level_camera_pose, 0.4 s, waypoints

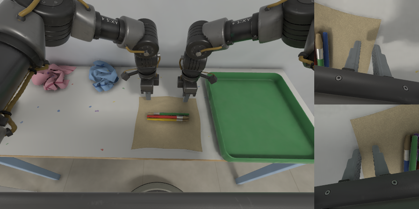R 126 539 420, 0 100 0, -2 0 -100, 22. L -38 532 426, 0 100 0, 2 0 100, 22. Base. Head 0 55. Camera 570, 0 82 57, 100 0 0
R532635355500600500498500400022 L491633357500600500502500600022 B500500500 E500500

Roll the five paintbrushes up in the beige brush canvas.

R532639355500600500498500400022 L492639357500600500502500600022
